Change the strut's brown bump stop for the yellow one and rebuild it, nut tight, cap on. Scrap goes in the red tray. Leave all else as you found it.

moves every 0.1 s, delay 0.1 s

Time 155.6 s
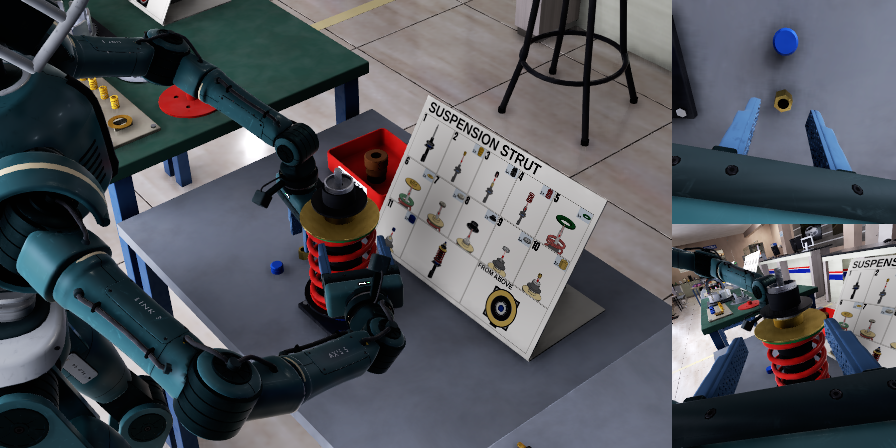C538 R500757559484500599599500516080e462724455 L478811626500600500455500589044e417732664

L500513500
hold
hold
hold
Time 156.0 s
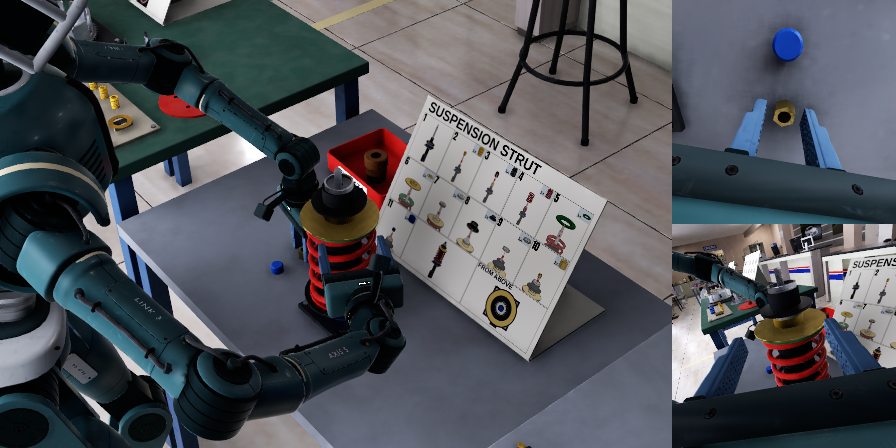C538 R500756559484500599599500516080e462724455 L478817626500600500454500589036e417734662

L500500500500500500473
hold
hold
hold
hold
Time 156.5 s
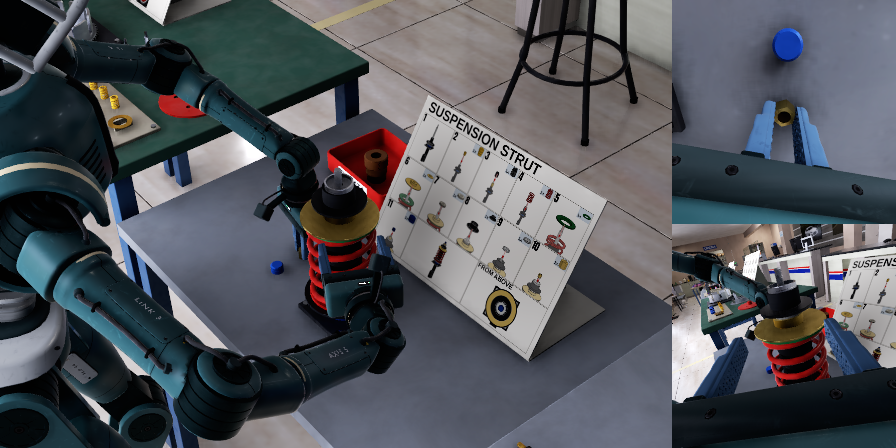C538 R500757559484500599599500516080e462724455 L478817626500600500454500589019e417734662

hold
L500492500
L500479500500499500500
L501464500500497500500
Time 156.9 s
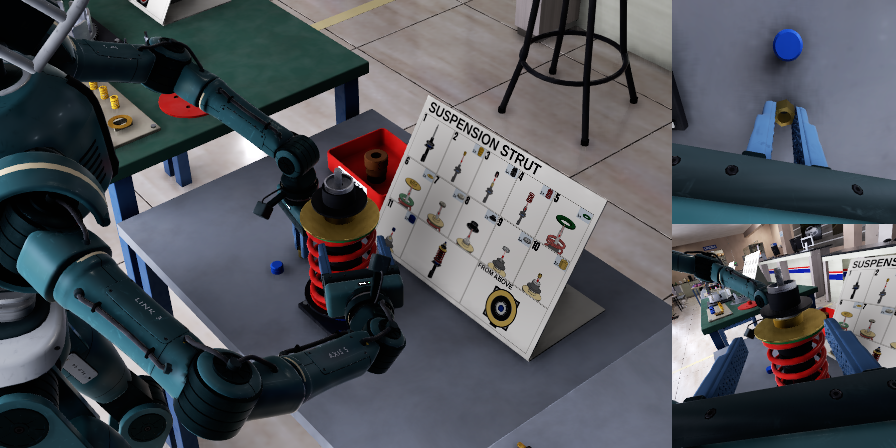C538 R500757559484500599599500516080e462724455 L478814626500600500454500589018e417734662

L501454498500496500500e501479511
L502447496500495500500e503476510
L503446495500494500500e504476508
L504446493500494500500
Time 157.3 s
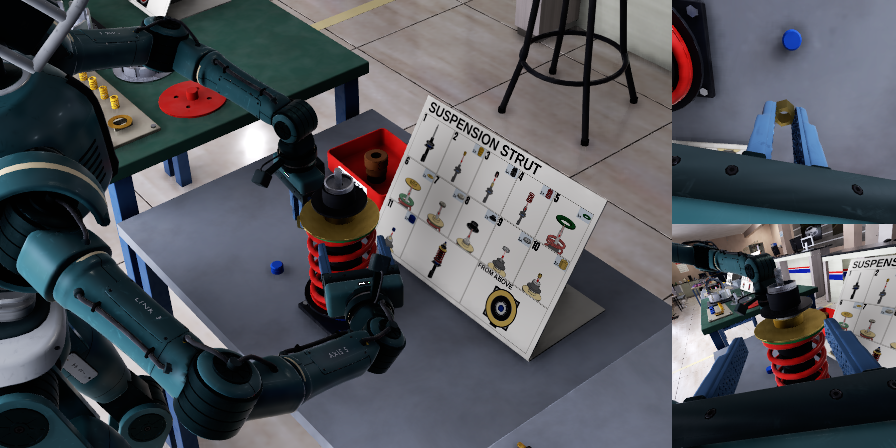C538 R500756559484500599599500516080e462724455 L478794625501600500449501586018e417726667

L506447490500494500500
L507447487500494500500
L509448484500494501500
L510450481500495501500
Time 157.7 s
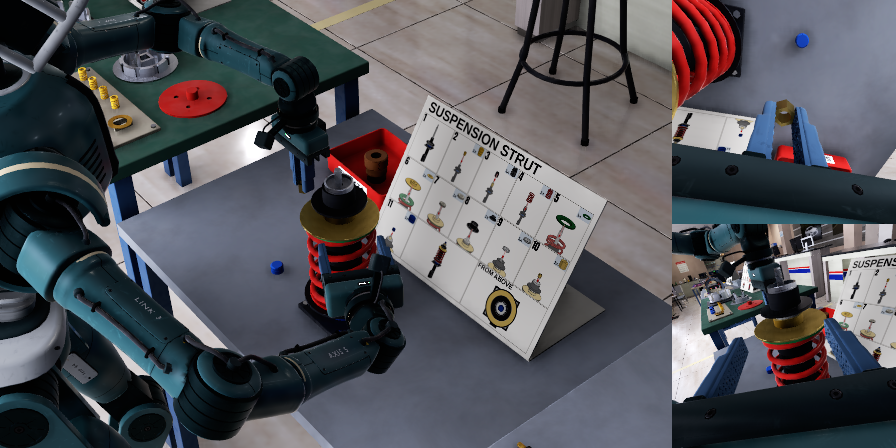C538 R500757559484500599599500516080e462724455 L481771620501600500441501581018e420717668

L512451478500495500500
L514454474501494500500e522478482
L516457471500494500500e525475477
L518460467500494500500
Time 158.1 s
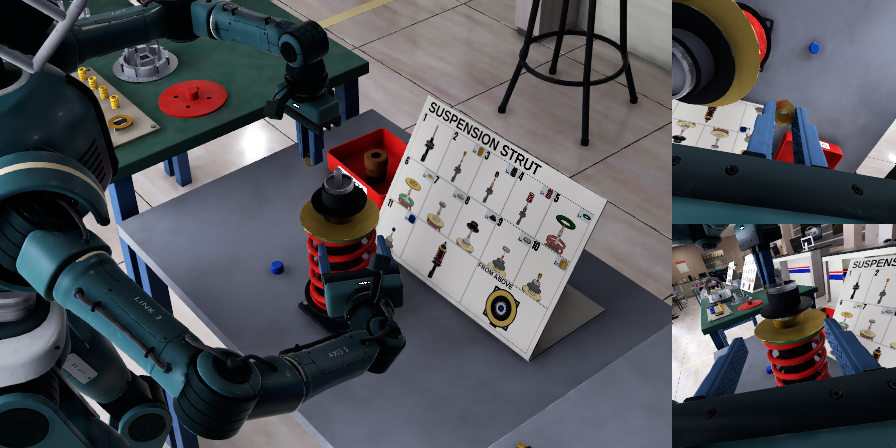C538 R500756559484500599599500516080e462724455 L486750610500600500434500576018e429708661

L520464464500494500500
Re499500500 L520472463500495499500e522474466
L518481465500496499500e518476468
L514492474500497499500
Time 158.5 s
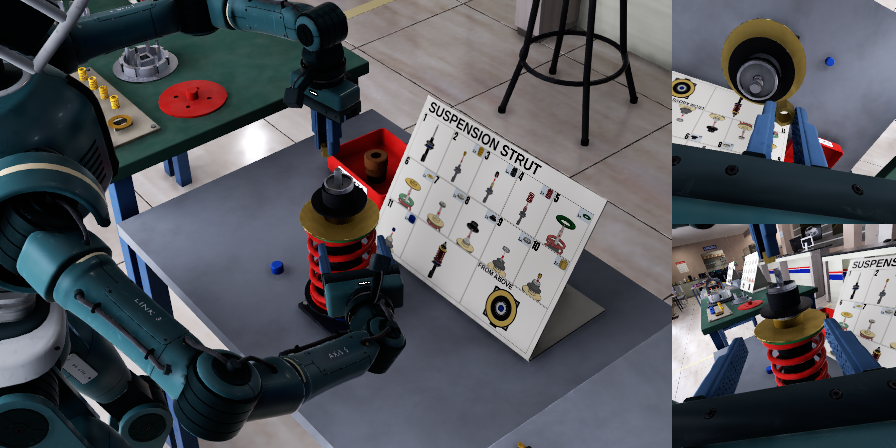C538 R500756559484500599599500516080e462724455 L493736594500600500429500570018e439698647

L509506485500498500500
L504511495
L501507499
L500501500
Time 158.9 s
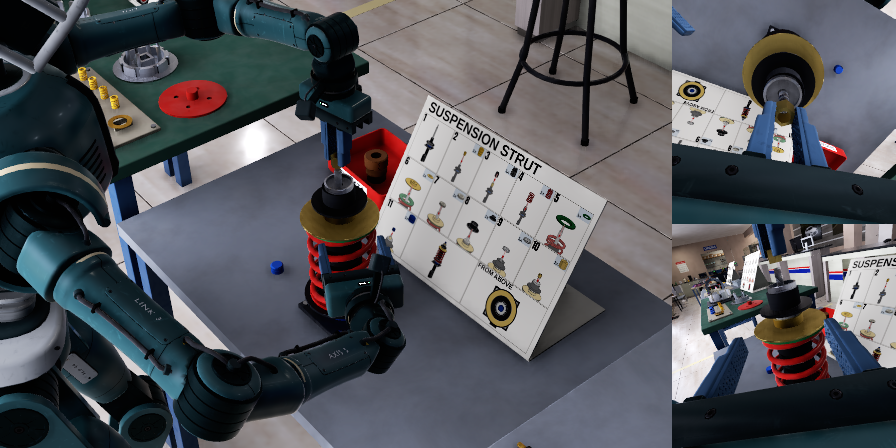C538 R500757559484500599599500516080e462724455 L496737588500600500427500568018e443696640

hold
hold
L500502500
L501504499
L501507499
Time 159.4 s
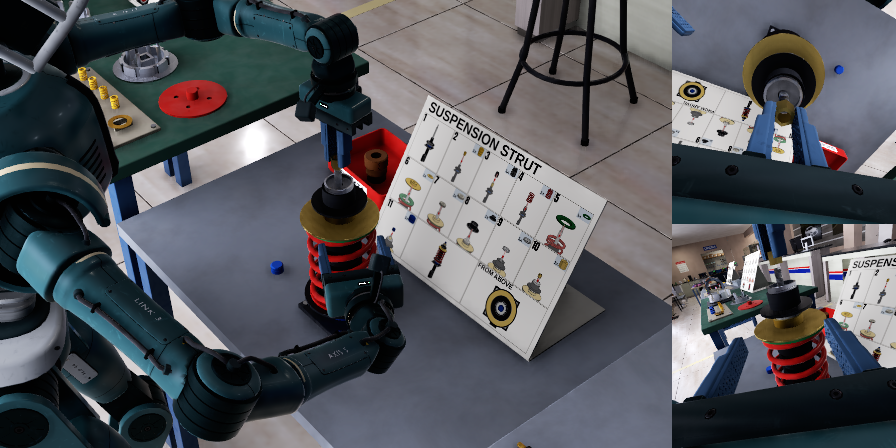C538 R500756559484500599599500516080e462724455 L496738588500600500427500568018e443696640

L500509500
hold
hold
L500507500
hold
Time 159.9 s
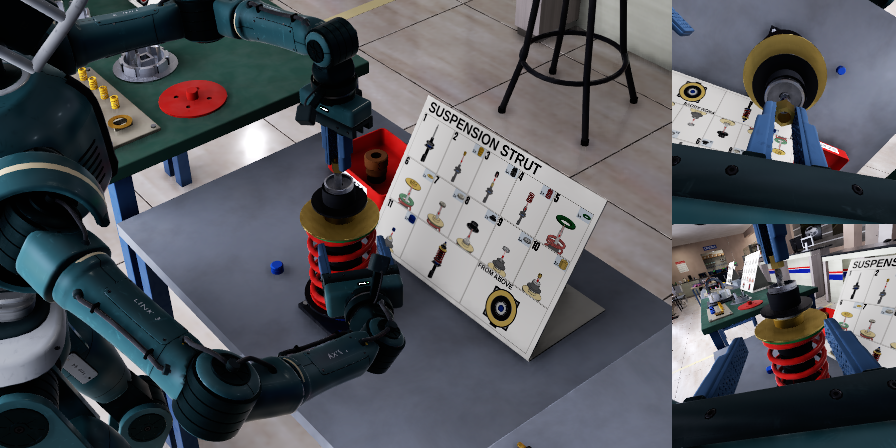C538 R500756559484500599599500516080e462724455 L497739588501600500427500568018e443697640

L500506501
L500504501
L500502501
L501502501
hold
L501502502
L500502502
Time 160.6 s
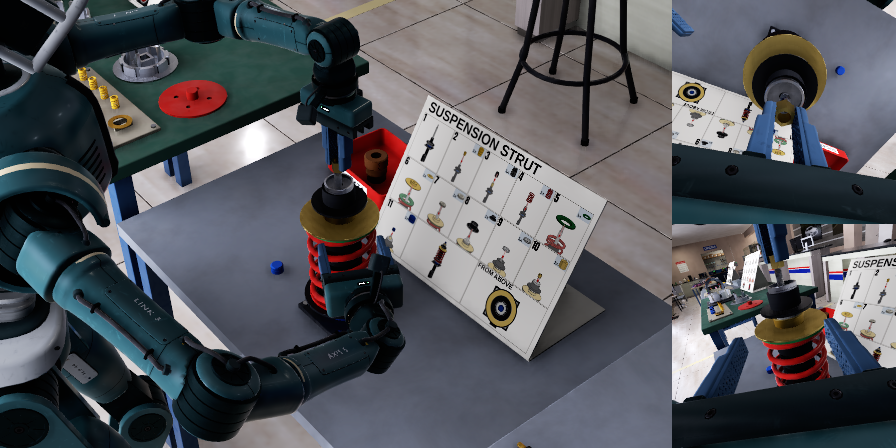C538 R500756559484500599599500516080e462724455 L497739588500600500427500568018e443697639

L499502502
L498502501
L499501499
L500500498
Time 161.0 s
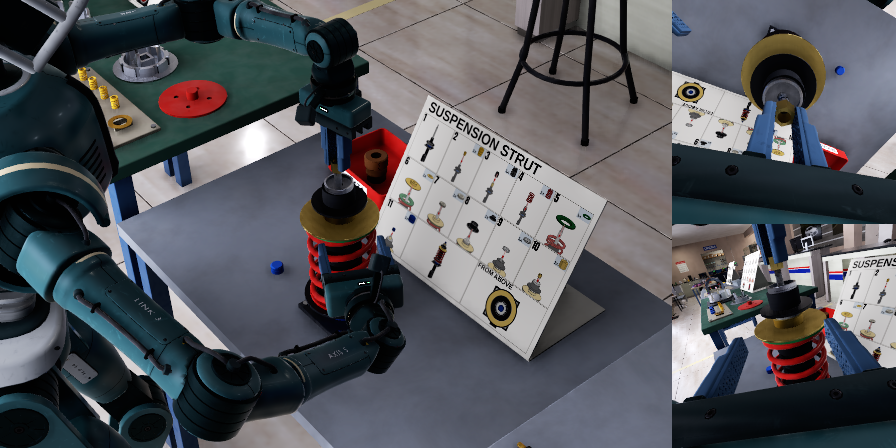C538 R500757559484500599599500516080e462724455 L496740588500600500427500568018e443697640

L501499498
L502500499
L503500500
L503500501
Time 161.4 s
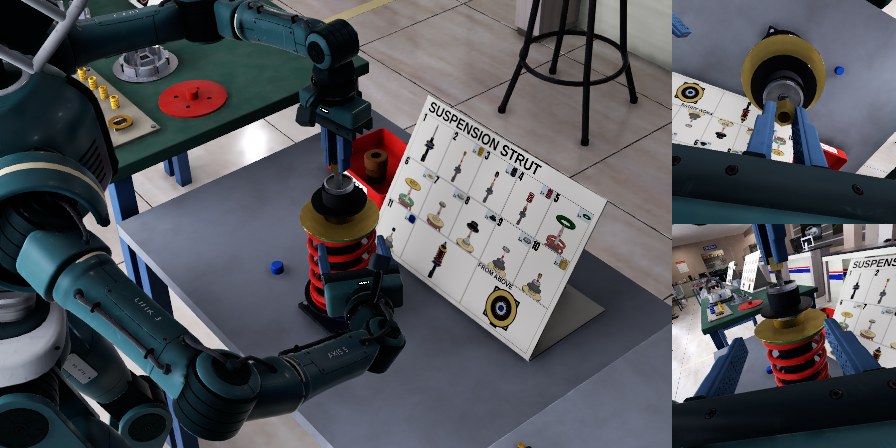C538 R500756559484500599599500516080e462724455 L496740588500600501427499568018e443697639

L502500501
L501500500
L500502500
L501504500
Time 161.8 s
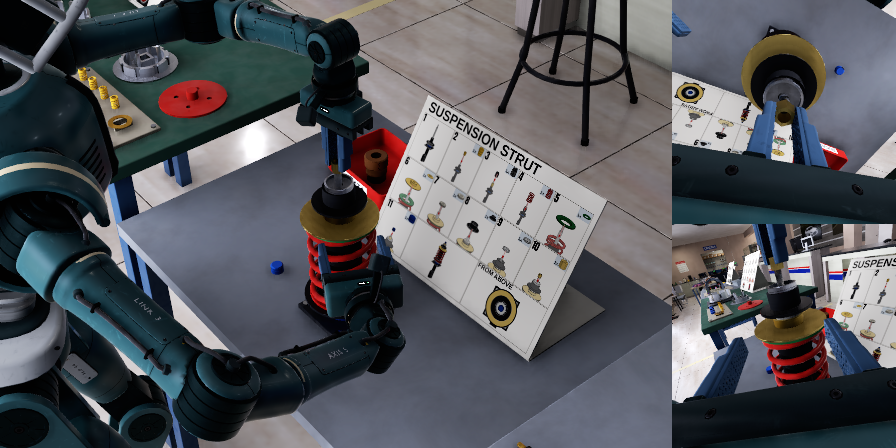C538 R500756559484500599599500516080e462724455 L496740588500600500427500568018e443697639

L501504500
hold
hold
hold
L500505500
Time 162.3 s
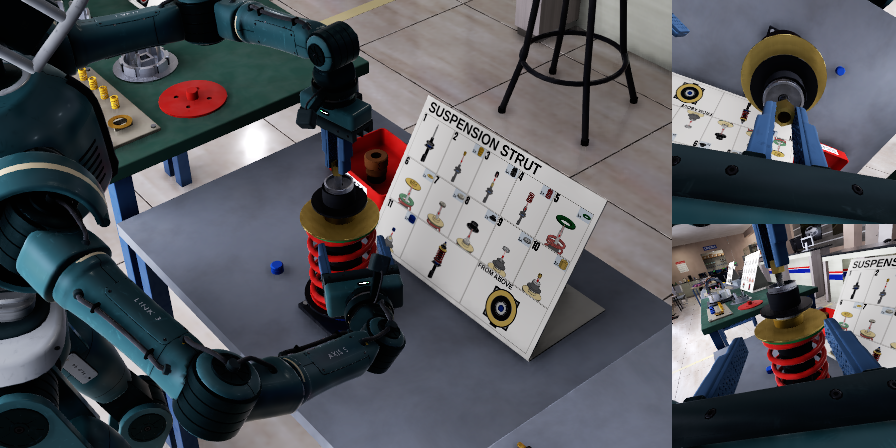C538 R500756559484500599599500516080e462724455 L496741588500600500427500568018e443698640

L500510500
L500512500
L500510499500504500500
L500507499500523500500
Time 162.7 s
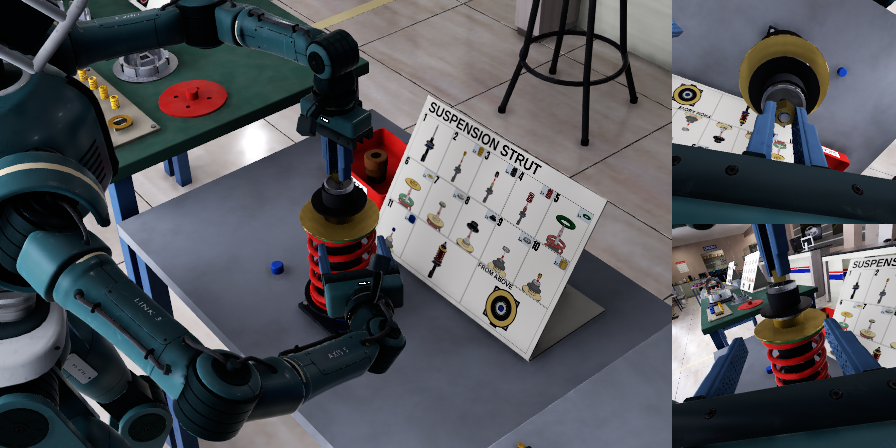C538 R500756559484500599599500516080e462724455 L496745588500600500427500569018e443700640

L501504499499544500500e500497501
L501504499499554501500
L501504499500556501500
L500504499500557501500
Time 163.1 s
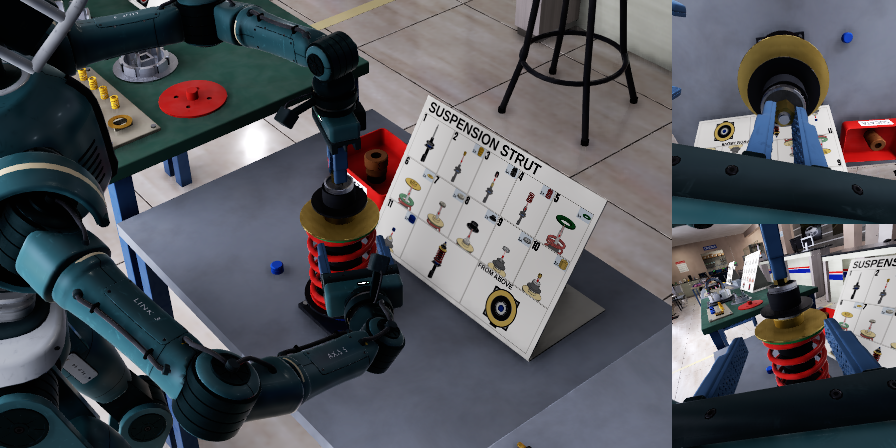C538 R500756559484500599599500516080e462724455 L496745588501600500481500598018e442699640

L500504500499557501500
L500504500500557501500e500498501
L500504500500557501500
L501504500500557502500
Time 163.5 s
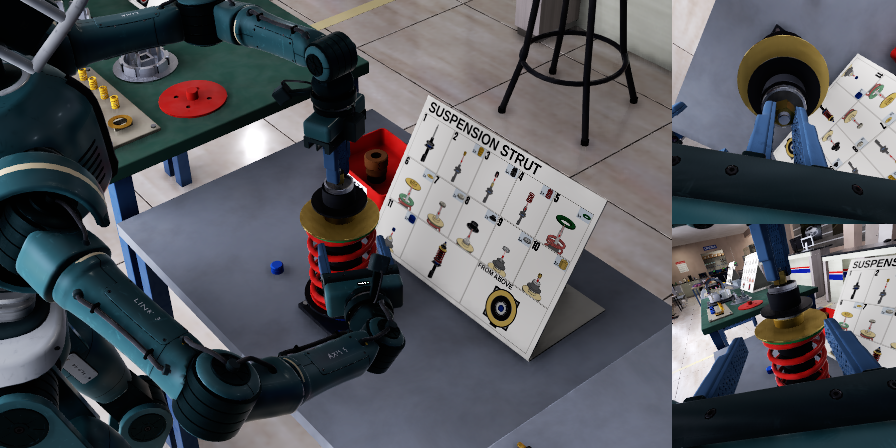C538 R500756559484500599599500516080e462724455 L496745588501600500560499580018e442699641

L501504500500558502500
L501504500500557501500
L501504500500557501500e500499500
L501504500500557501500e500498500
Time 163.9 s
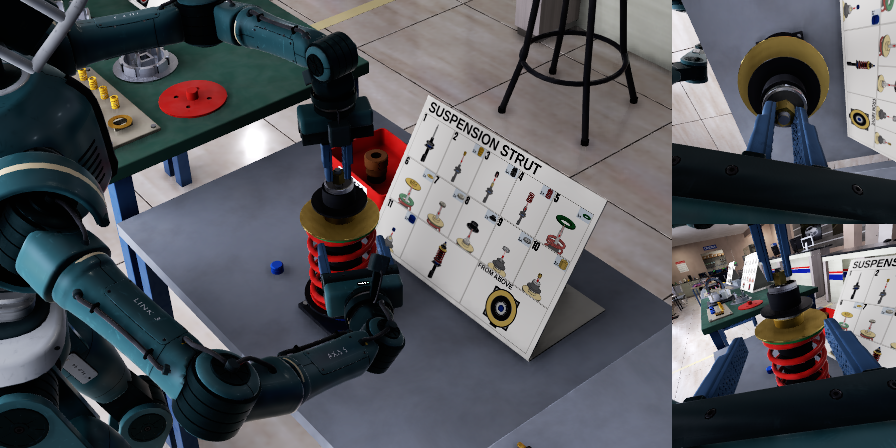C538 R500756559484500599599500516080e462724455 L496745588501600500600499509018e442699641

L501504500500557501500e500499500
L501504500500557501500
L501504500500557501500
L501504500500557501500
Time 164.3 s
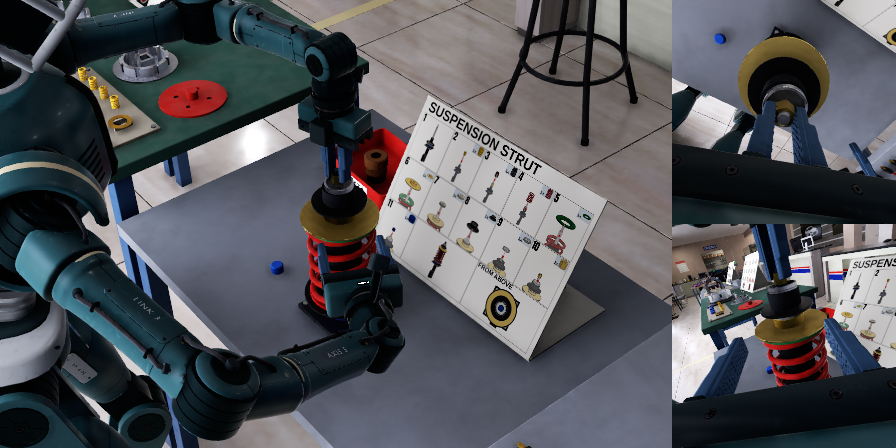C538 R500756559484500599599500516080e462724455 L496745588501600500573499432018e442698641

L501504500500557502500
L501504500500557502500e501500499
L501504500500557501500e500499500
L501504500500557501500e500500500
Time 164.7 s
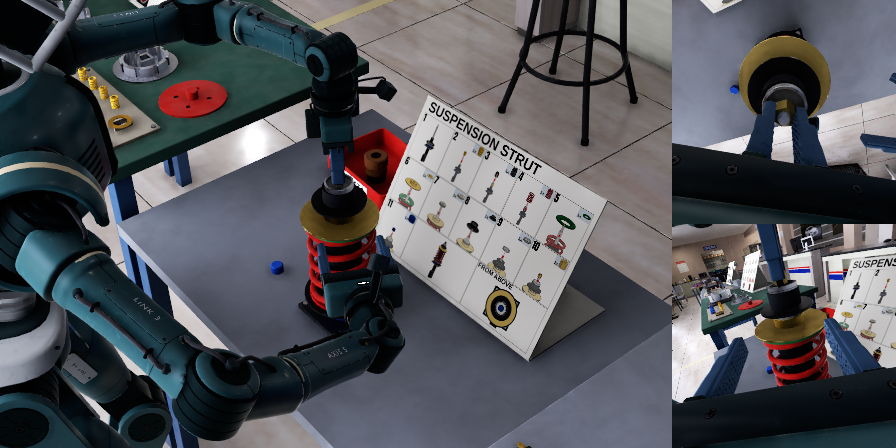C538 R500756559484500599599500516080e462724455 L496745588501600500498500400018e442699641

L501503500500553501500e501501499
L501503499500533501500
L501503499500513501500
hold
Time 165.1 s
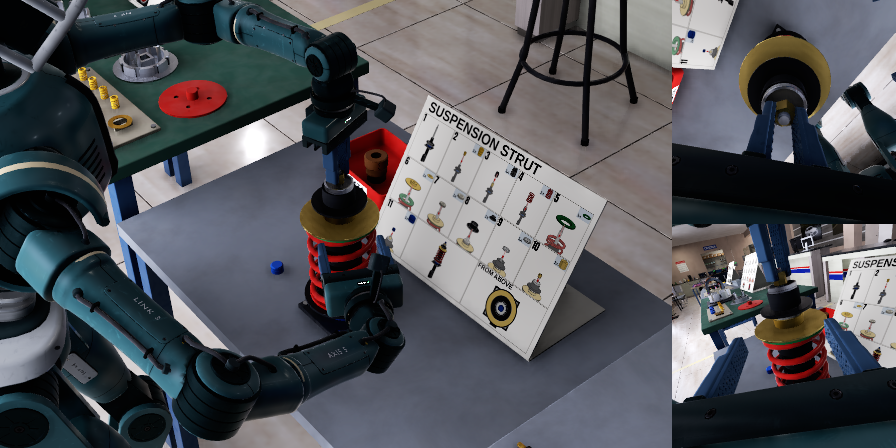C538 R500756559484500599599500516080e462724455 L496745588501600500442501419018e442698641

hold
L501503499500500500513
hold
hold
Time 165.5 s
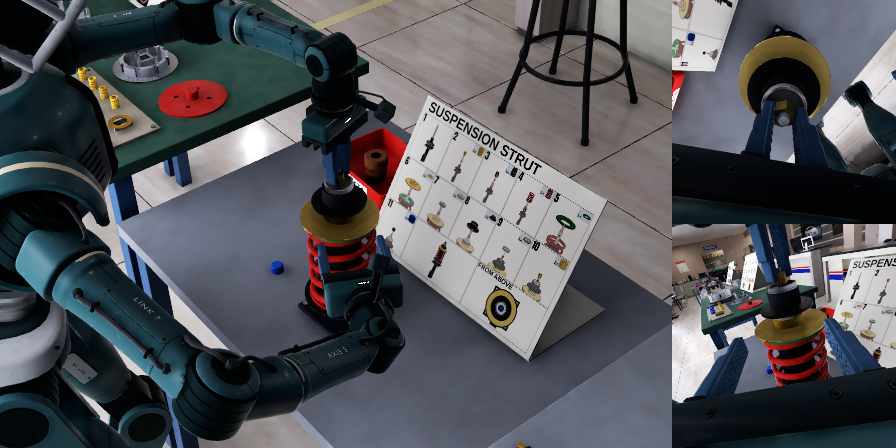C538 R500756559484500599599500516080e462724455 L496746588501600500441501419024e442698641

hold
hold
L499498500
L499497500500496500500
L499497501500478500500
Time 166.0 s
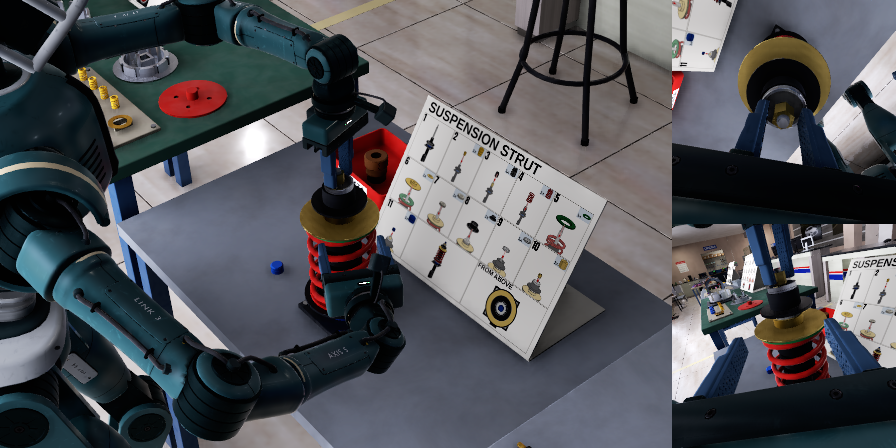C538 R500756559484500599599500516080e462724455 L496746588501600500441500419031e442699641

L500499501500458500500e500497499
L500500500500448500500
L500500499500446500500
L500500500501446500500
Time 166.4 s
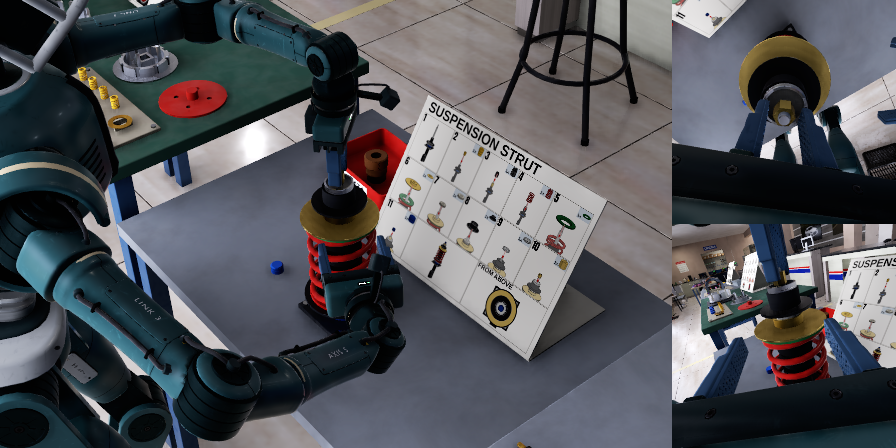C538 R500757559484500599599500516080e462724455 L496745588500600500489500401031e442698641

L500500500501446499500e500500500
L500500500500446499500
L500500500500446499500
L500500500500445500500e501499500
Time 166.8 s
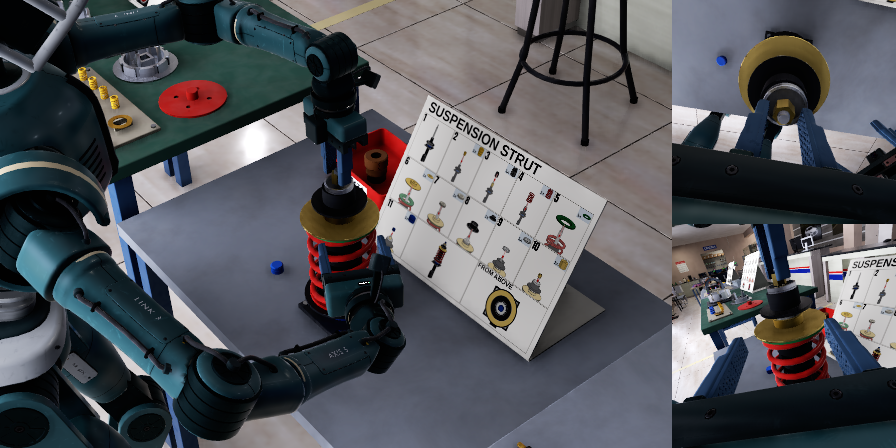C538 R500756559484500599599500516080e462724455 L496745588500600500564500423031e442699641

L500500500501446500500
L500500500501446500500
L500501500500446499500e501501500
L500501500500446499500
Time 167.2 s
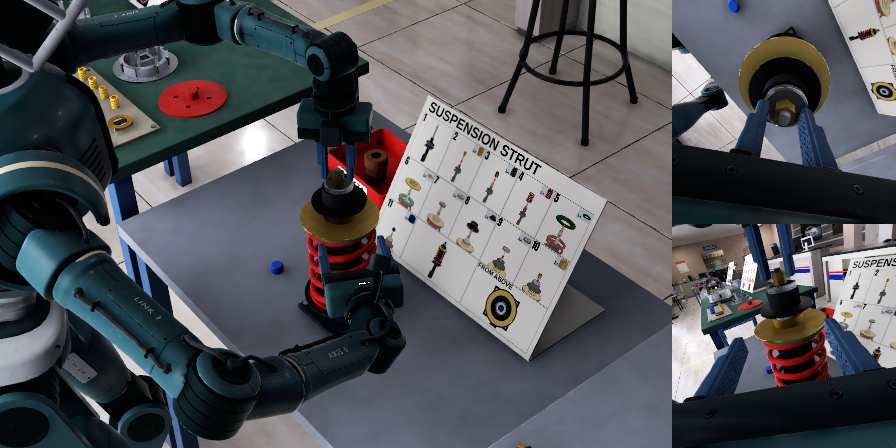C538 R500756559484500599599500516080e462724455 L496745588500600500600500493031e442699640

L500500500500446499500
L500499500500446500500e501499500
L500500500500445500500
L500500500501446500500
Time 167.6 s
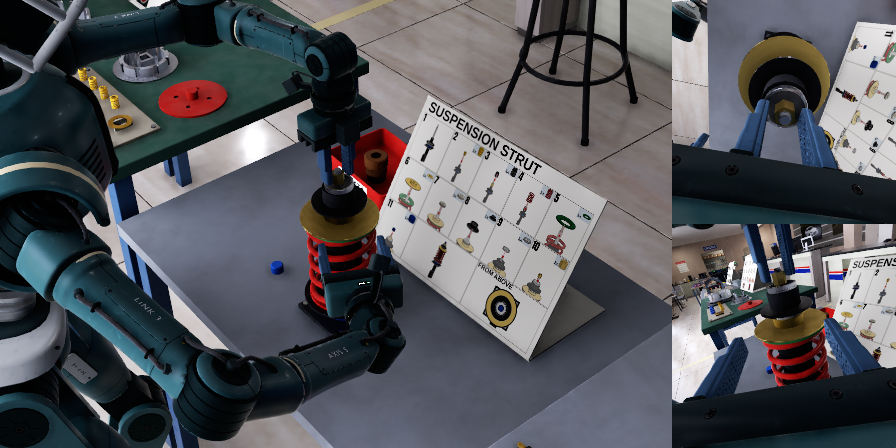C538 R500757559484500599599500516080e462724455 L496745588500600500574500567031e442699641

L500500500501446500500e500500500
L500500500500446499500
L500500500500445499500
L500500500500446499500e500499501
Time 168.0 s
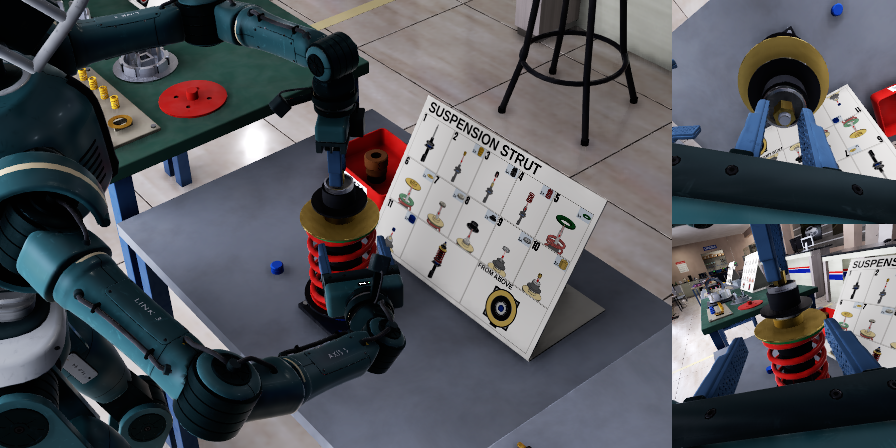C538 R500757559484500599599500516080e462724455 L496745588500600500503500600031e442699641

L500500500500446500500
L500500500500446500500
L500501500501446500500
L500500500501446499500e500500500
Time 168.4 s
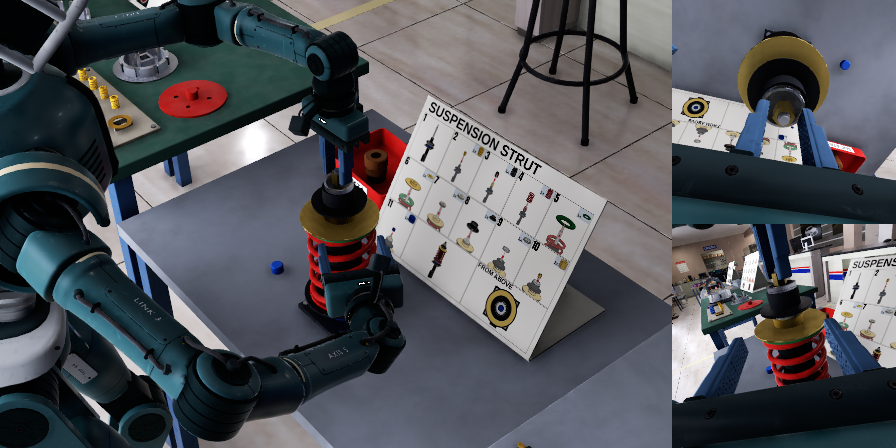C538 R500756559484500599599500516080e462724455 L496745588500600500429500571031e442700641

L500500500500450499500
L500500500500469500500
L500500500500489500500
L500500500500498500500
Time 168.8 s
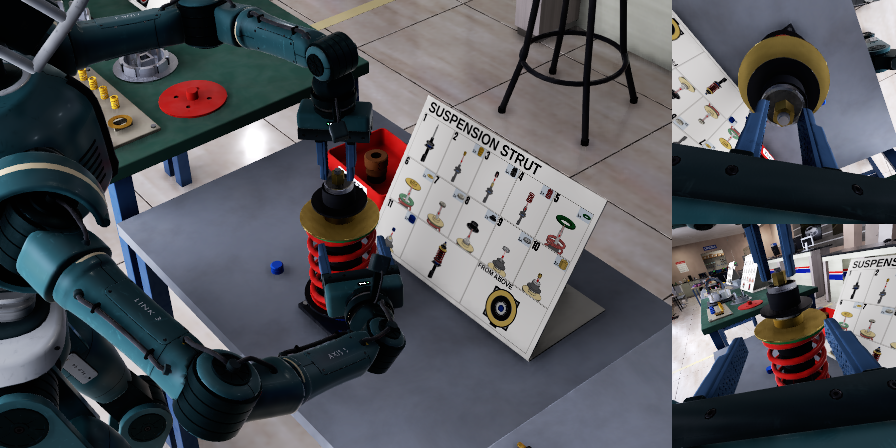C538 R500757559484500599599500516080e462724455 L496745588500600500401500512031e442700640

hold
L500500500500500500478
hold
hold
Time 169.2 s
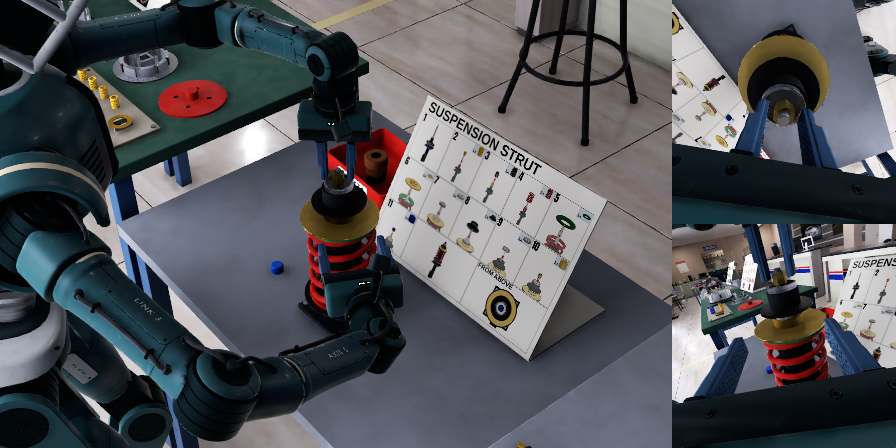C538 R500756559484500599599500516080e462724455 L496745588500600500401500510028e442700640

hold
L500500500500504500500
L500500500500523500500
L500500500500543500500
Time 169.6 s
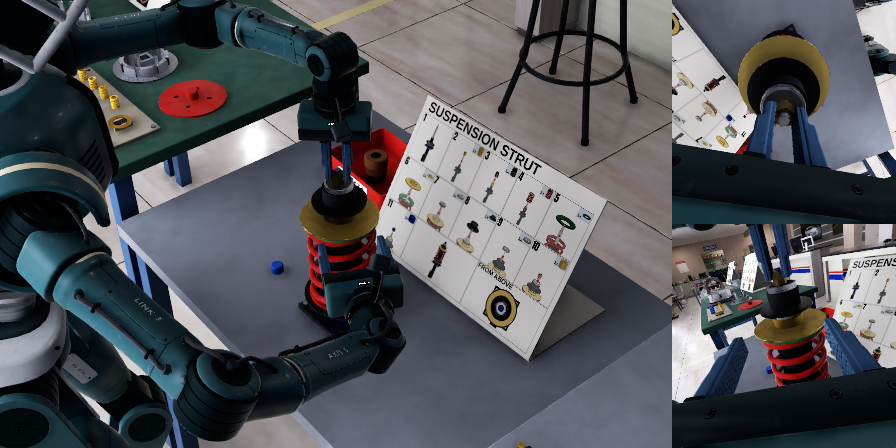C538 R500757559484500599599500516080e462724455 L496745588500600500401500512018e442700640

L500500500500552501500e500497500
L500500500500553501500
L500500500499554501500
L500500500500554501500
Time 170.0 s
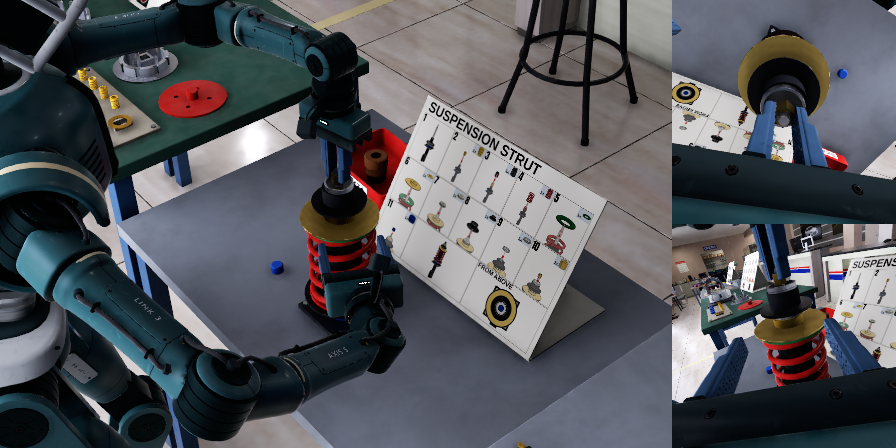C538 R500756559484500599599500516080e462724455 L496745588501600500432500574018e442700641

L500500500500554501500e500498500
L500500500500554501500
L500500500500555501500
L500500500500555501500e502498498
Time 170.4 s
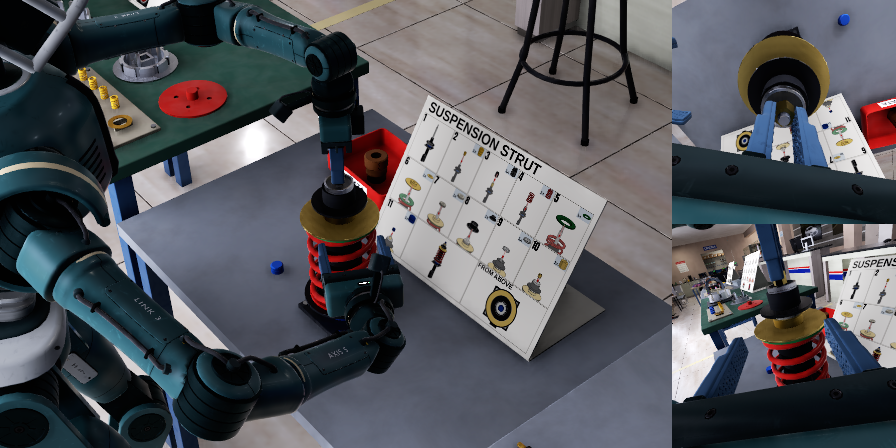C538 R500756559484500599599500516080e462724455 L496745588501600500506500600018e442699641

L500500500500554501500
L500500499500554501500
L500500499501554501500
L500500499500554501500e501497499
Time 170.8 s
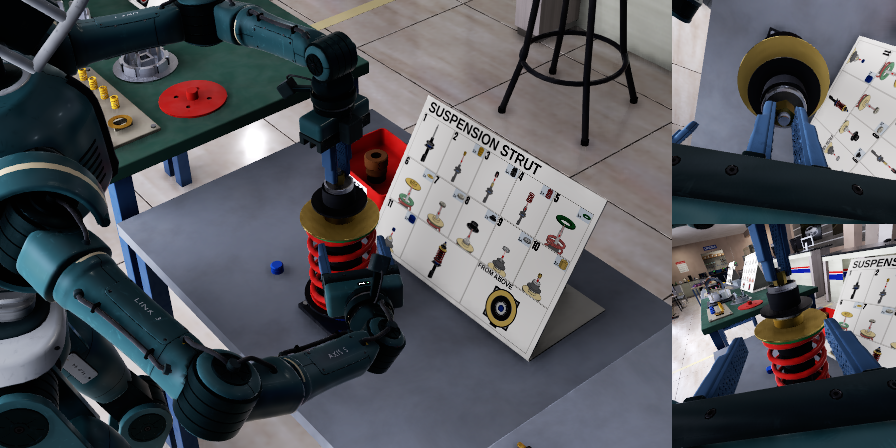C538 R500757559484500599599500516080e462724455 L496745588501600499576500565018e442699641

L500500499500554501500
L500500499500555501500
L500500499500554501500
L500500499500554501500e501499500
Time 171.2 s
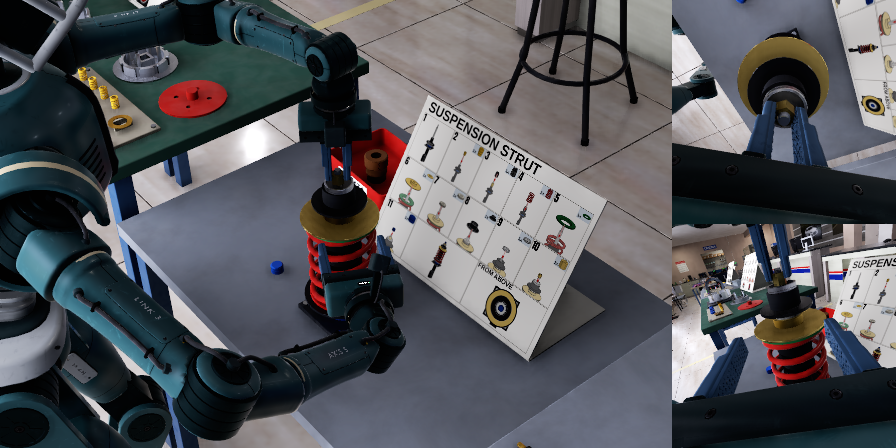C538 R500756559484500599599500516080e462724455 L496745588501600500599499489018e442699641

L499500499500554501500
L499500499500554501500
L499500499500555502500e501499499
L499500499500555502500
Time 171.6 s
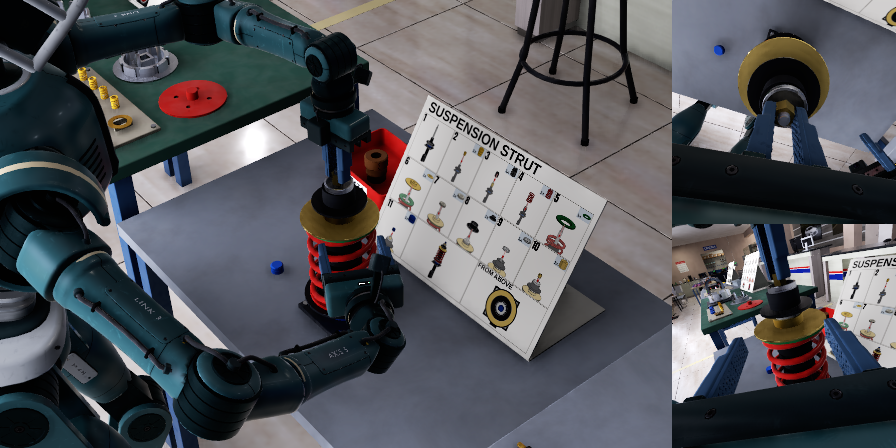C538 R500757559484500599599500516080e462724455 L496745588501600500562499421018e442699641

L499500499500554501500
L499500499500554501500e501498500
L499500500500555502500
L499500500500551501500
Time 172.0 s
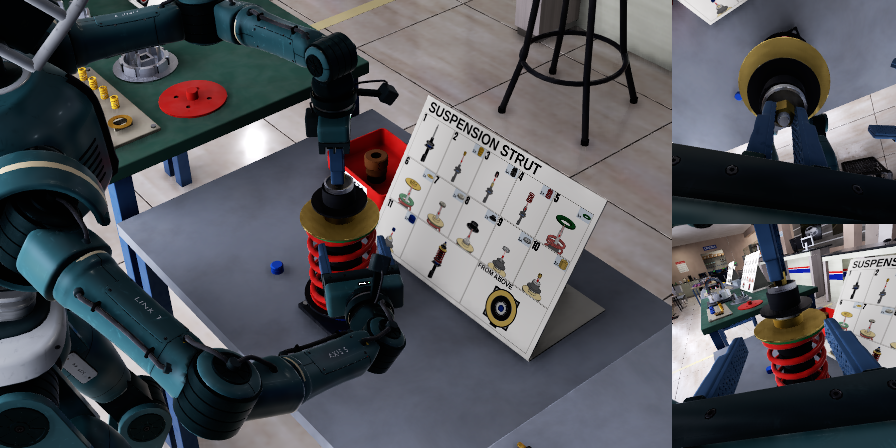C538 R500757559484500599599500516080e462724455 L496745588501600500486500401018e442698641

L499500500500532501500
hold
hold
hold
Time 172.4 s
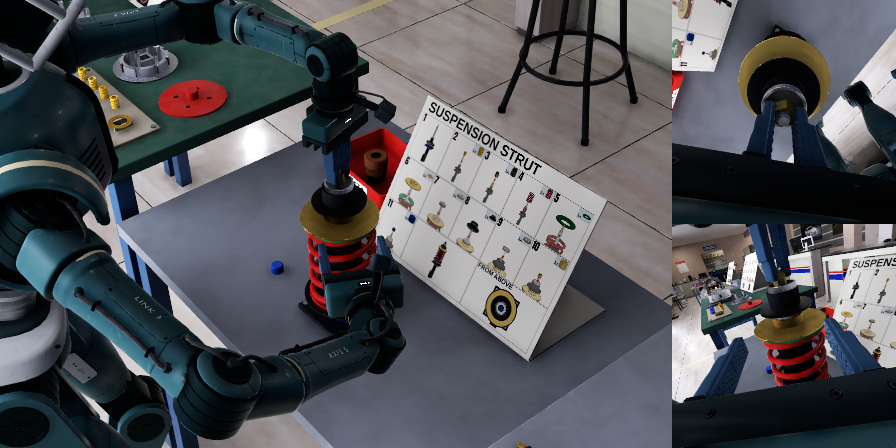C538 R500757559484500599599500516080e462724456 L496745588501600500441500419018e442699641

L499500500500500500513
hold
hold
hold
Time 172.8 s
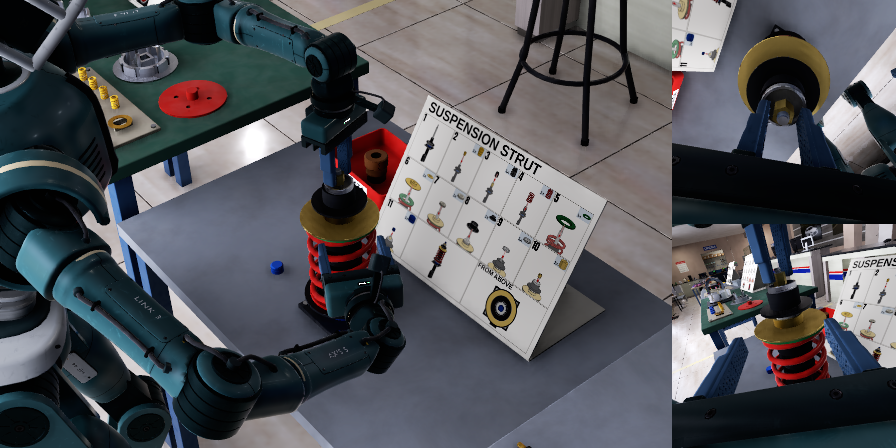C538 R500756559484500599599500516080e462724456 L496745588501600500441500419031e442699641

L501500500501488501500
L501500500501466500500e501498498
L500500500500451499500
L500500500500447499500
